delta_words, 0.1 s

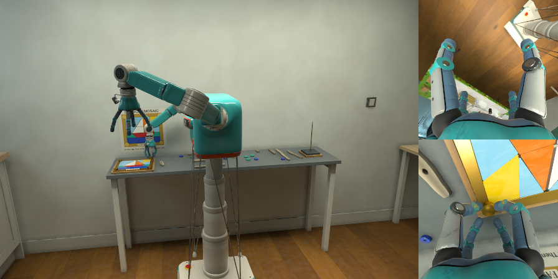R -458 691 2134, 0 100 2, -60 -2 80, 31, tips 0 -22 123, 22 0 123, 0 22 123, -23 0 124. L -313 253 1135, 0 100 0, -13 0 99, 126, tips 0 73 123, 73 0 123, 0 -73 123, -73 0 123. Base. Camera 738, -1 26 97, 100 2 0

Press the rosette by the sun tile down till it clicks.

R left 1 up 4 tipaway 0t500500500i499500500m500499500r499500499 L right 0
